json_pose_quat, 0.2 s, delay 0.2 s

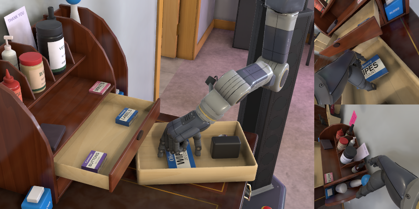R 589 -22 1175, 0 0 -100, 100 0 0, 96, tips 15 -12 123, 21 106 124, 4 106 125, -13 107 122, -28 104 102. L 428 292 800, 1 1 -100, -94 35 0, 59, tips 15 4 124, 15 -97 126, 6 -43 74, -10 -40 65, -21 -39 60. Camera 898 1056 1528, -39 -74 -54, -90 44 4
{"right": {"position": [0.589, -0.022, 1.175], "rotation": [0.000, -0.707, -0.707, 0.001], "gripper": 0.096, "thumb": [0.015, -0.012, 0.123], "index": [0.021, 0.106, 0.124], "middle": [0.004, 0.106, 0.125], "ring": [-0.013, 0.107, 0.122], "little": [-0.028, 0.104, 0.102]}, "left": {"position": [0.428, 0.292, 0.800], "rotation": [0.006, -0.570, 0.822, 0.001], "gripper": 0.059, "thumb": [0.015, 0.004, 0.124], "index": [0.015, -0.097, 0.126], "middle": [0.006, -0.043, 0.074], "ring": [-0.010, -0.040, 0.065], "little": [-0.021, -0.039, 0.060]}}

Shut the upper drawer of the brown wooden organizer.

{"left": {"position": [0.428, 0.292, 0.845], "ring": [-0.010, -0.040, 0.066], "little": [-0.021, -0.039, 0.059]}}
